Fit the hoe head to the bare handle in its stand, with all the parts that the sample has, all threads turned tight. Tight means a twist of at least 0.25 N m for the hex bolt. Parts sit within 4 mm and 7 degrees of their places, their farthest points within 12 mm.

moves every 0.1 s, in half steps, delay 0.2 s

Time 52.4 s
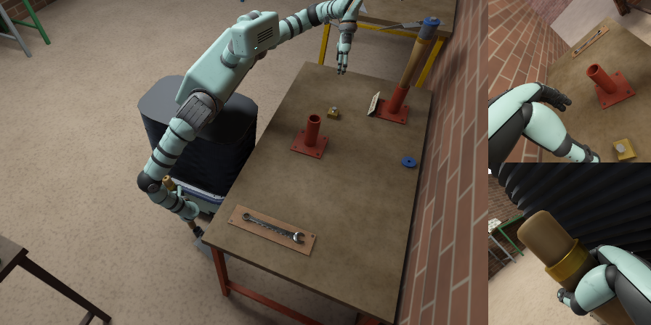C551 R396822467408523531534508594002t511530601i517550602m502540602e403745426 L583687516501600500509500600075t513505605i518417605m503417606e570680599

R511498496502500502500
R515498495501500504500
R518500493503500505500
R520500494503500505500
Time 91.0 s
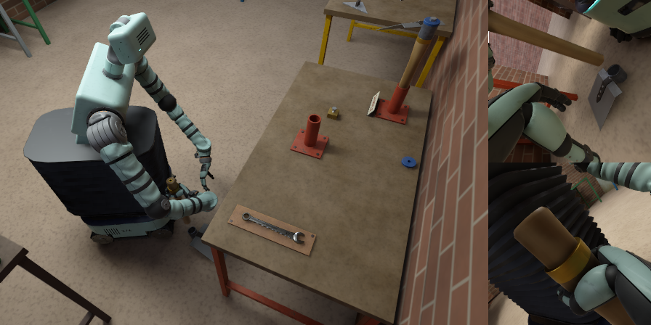C551 R402809453403511479480509598000t514532600i518548602m506540601e411754403 L442856497535590476529514595075t513505605i518417605m503417606e394766559

R505494525 B496488499
R506494524 B496489500
R506496520500498498500 B496490500
R504496519 B497491500
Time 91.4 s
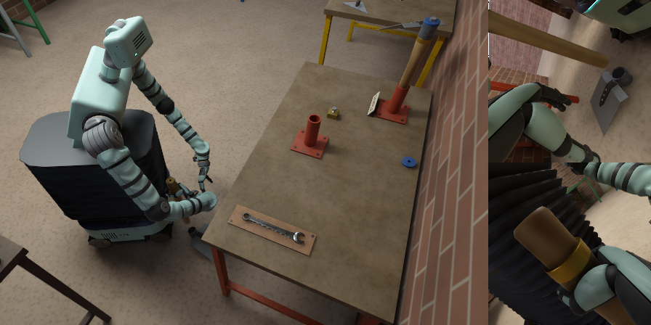C551 R401808453403511479480509598000t514532600i518548602m506540601e411755401 L440856491535590476529514595075t513505605i518417605m503417606e393766553

R503494517 B497492499
R503494515 B497493499
R502494513 B498495500
R502496511 B499496500
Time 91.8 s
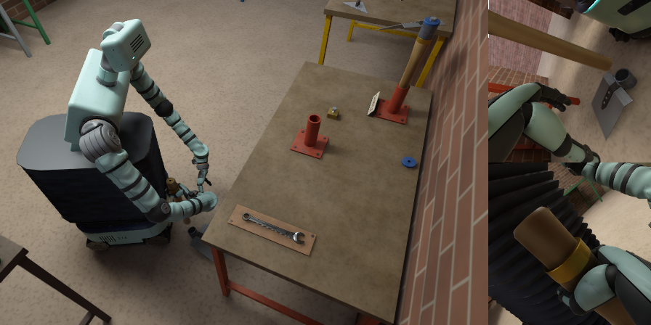C551 R401808453403511479479509597000t514532600i518548602m506540601e411756400 L439856487535590476529514595075t513505605i518417605m503417606e391766548

R502496509 B499497500
B499497500
R499494504
hold
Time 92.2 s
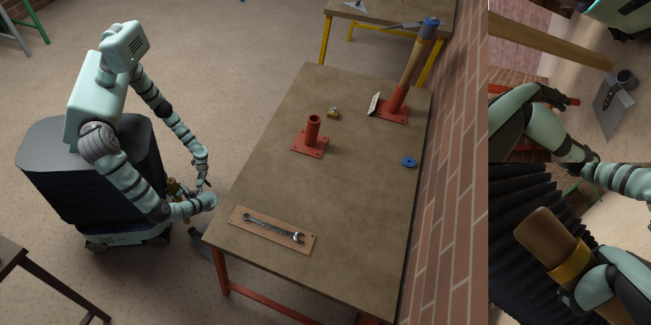C551 R401809453403511478479509597000t514532600i518548602m506540601e411757400 L439856485535590476529514595075t513505605i518417605m503417606e391766546

hold
hold
hold
R495498505501510496500
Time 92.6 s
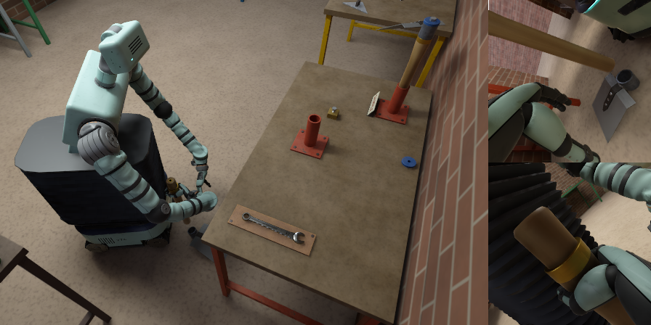C551 R401808453403511479479509597000t514532600i518548602m506540601e411757400 L439856485535590476529514595075t513505605i518417605m503417606e391766546

R492502511499520494500
R489506512499526494500
R487506514502530492500
R487506516502532492500
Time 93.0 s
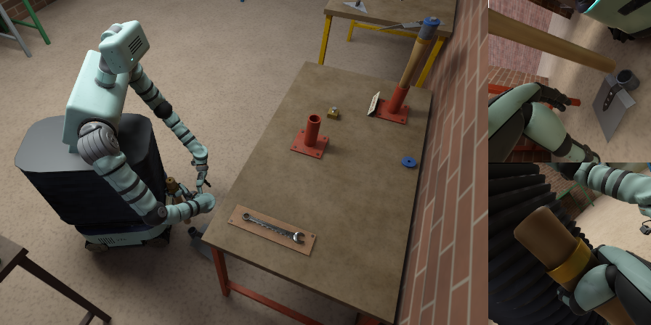C551 R400810455401513491492510599000t514532600i518548602m506540601e406758396 L439856485535590476529514595075t513505605i518417605m503417606e391766546

R487506514500532492500
R487506514500532492500
R487506516500532492500
R485506515500532492500
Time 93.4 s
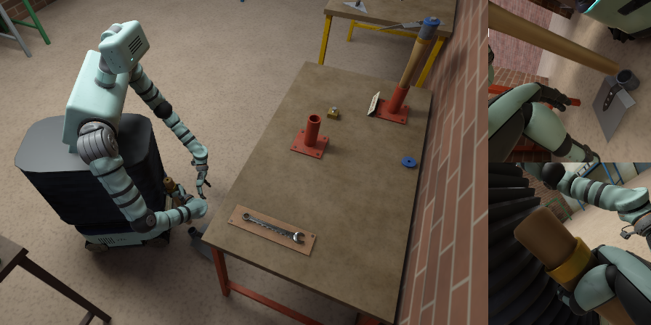C551 R398812459402517512514509599000t514532600i518548602m506540601e399759392 L439856485535590476529514595075t513505605i518417605m503417606e391766546

R485506513500532492500
R487506516500532492500
R487506516500532492500
R485508515500532492500
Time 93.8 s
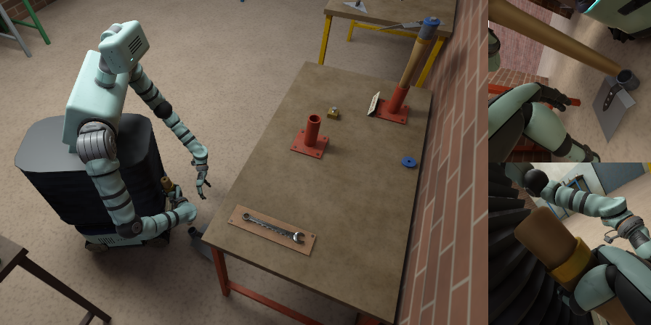C551 R395815463409522535537509592000t514532600i518548602m506540601e387760387 L439856485535590476529514595075t513505605i518417605m503417606e391766546

R485508515500530492500
R485508515500530492500
R484510517500532492500
R485514515500532490500
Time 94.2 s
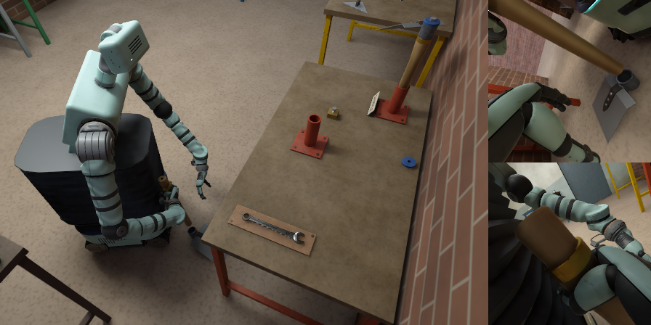C551 R393818467422526557561506579000t514532600i518548602m506540601e371761386 L439856485535590476529514595075t513505605i518417605m503417606e391766546

R485518515498530487500
R487524514498530487500
R488526512500528488500
R488522510500522488500
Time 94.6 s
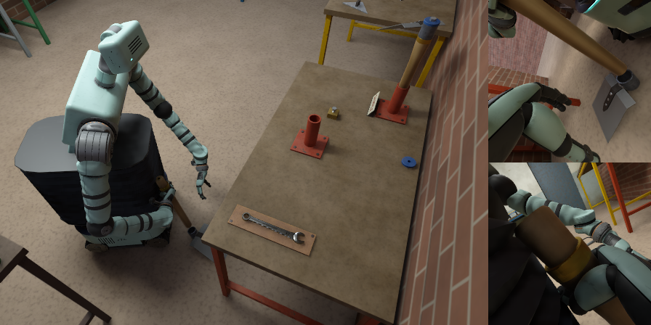C551 R391823471440530574578501563000t514532600i518549602m506540601e357762392 L439856485535590476529514595075t513505605i518417605m503417606e391766546

R492516509500516490500
hold
R498498502498502498500
R498496500496502497500
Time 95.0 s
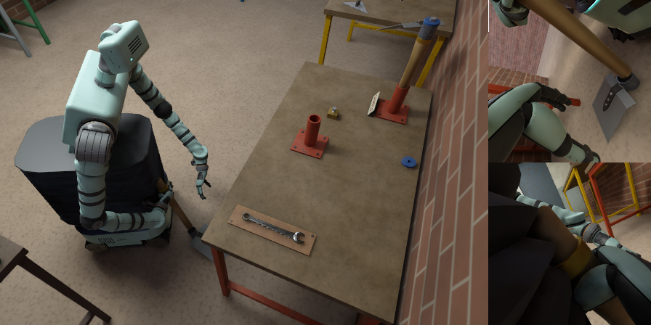C551 R389828473451532581585496553000t514532600i518549602m506540601e350763398 L439856485535590476529514595075t513505605i518417605m503417606e391766546

hold
hold
R509498498496498501500
R515498495494496501500
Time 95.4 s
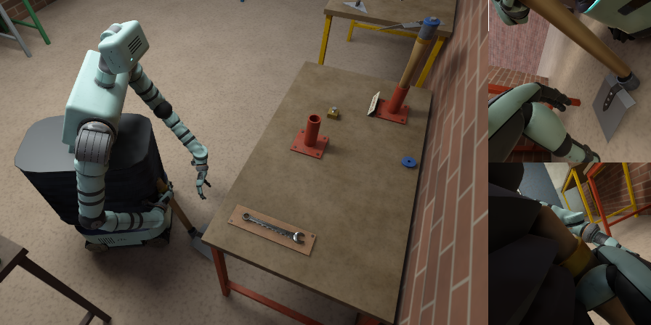C551 R389828473452533581585496552000t514532600i518549602m506540601e350763398 L439856485535590476529514595075t513505605i518417605m503417606e391766546

R514500492494494501500
R509502494496492501500
R507502495498492500500
R503502496
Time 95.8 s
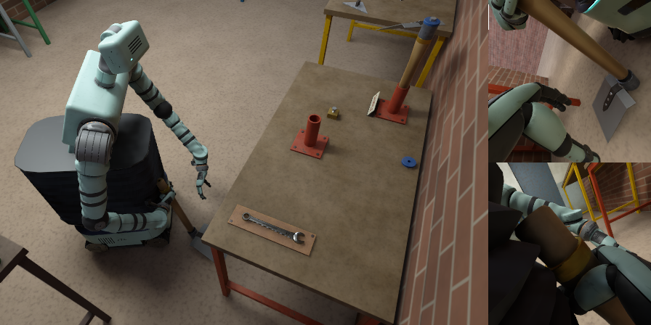C551 R392829472448534578583500556000t515532600i518548602m506540601e354764396 L439856485535590476529514595075t513505605i518417605m503417606e391766546

R502504498
R502506498
R502506498496498497500
R502506498
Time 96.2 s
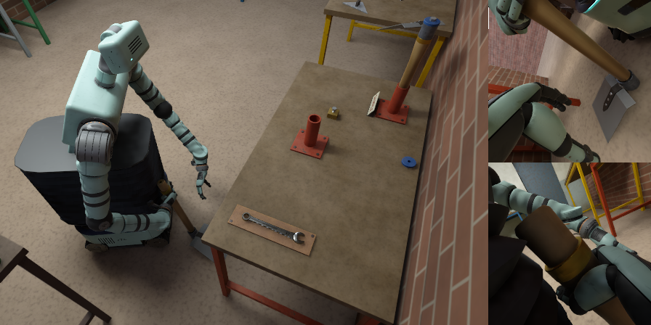C551 R393831471446534577582500557000t515532600i518549602m506540601e356765397 L439856485535590476529514595075t513505605i518417605m503417606e391766546

R502504498
R502500498
hold
R500498500
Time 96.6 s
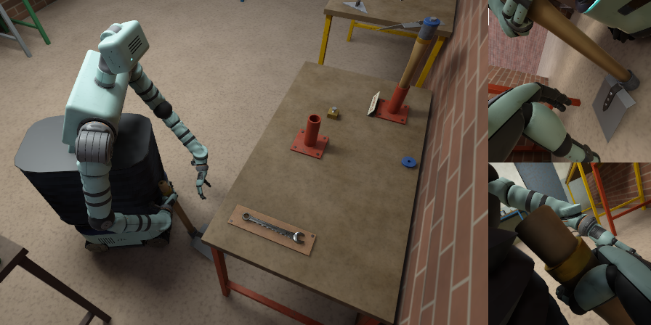C551 R393833471446535576582500558000t515532600i518549602m506540601e358765398 L439856485535590476529514595075t513505605i518417605m503417606e391766546

hold
Rt502528486i500491496
hold
R496502499498498498500
R494508499499496496500i499494499
R496512499497496495500
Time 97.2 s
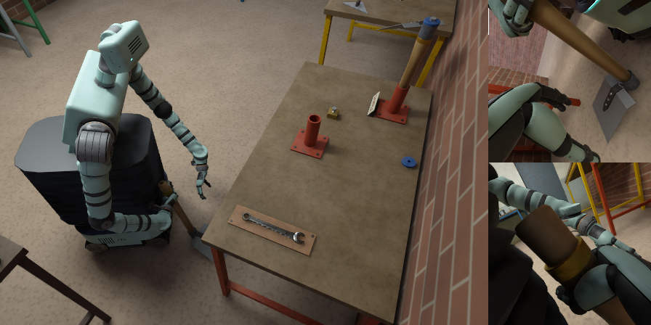C551 R393833471446535576581500558000t515531601i519547600m506540601e358765398 L439856485535590476529514595075t513505605i518417605m503417606e391766546

R496518499497494495500
R498522500497494495500i499492497
R502522498
R505518497496498497500
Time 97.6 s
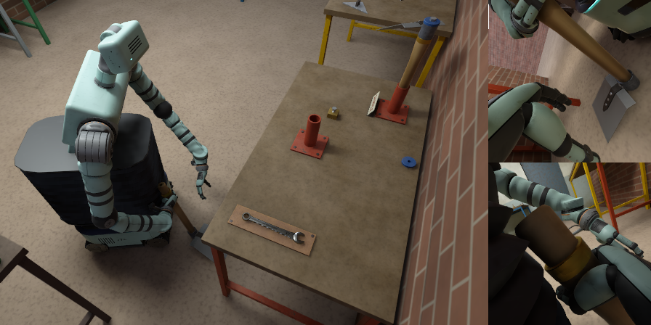C551 R392837471444537574579499561000t515531601i518549602m506540601e360766400 L439856485535590476529514595075t513505605i518417605m503417606e391766546

R507516497
R504510499
R502506498
hold
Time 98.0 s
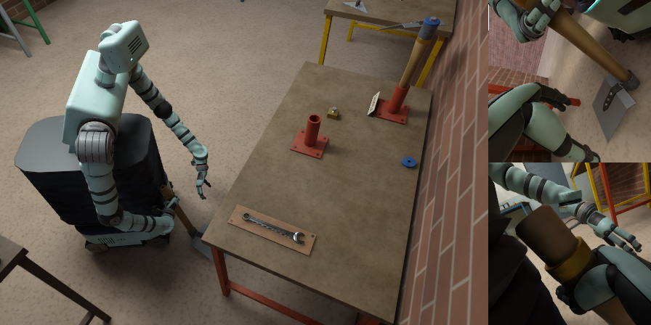C551 R393842470443539573579499562000t515531601i518548601m506540601e364768404 L439856485535590476529514595075t513505605i518417605m503417606e391766546

R502500498
hold
hold
hold
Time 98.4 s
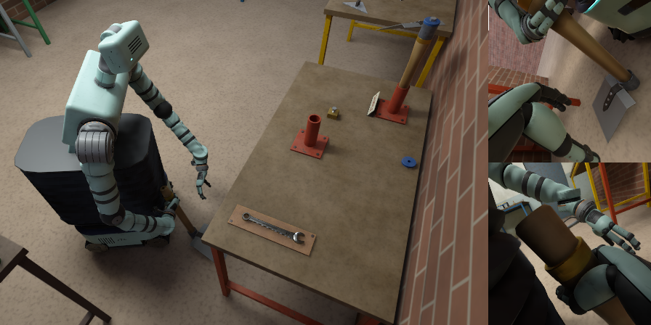C551 R393843470443539573579499562000t515532601i518548601m506540601e365768405 L439856485535590476529514595075t513505605i518417605m503417606e391766546

hold
R501494496502500500500
R504492491504500503500
R512488490505500505500
R518484491505498507500
R518478489504500509500
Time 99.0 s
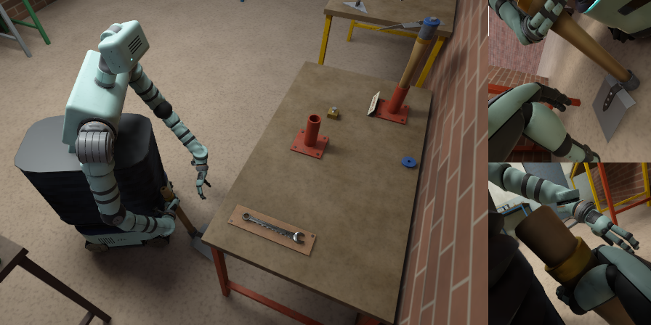C551 R394843469442535574579500562000t514532600i518548601m506540601e367768405 L439856485535590476529514595075t513505605i518417605m503417606e391766546

R523472488504500511500
R525468489506502511500
R527468485506504509500
R532464484506508509500
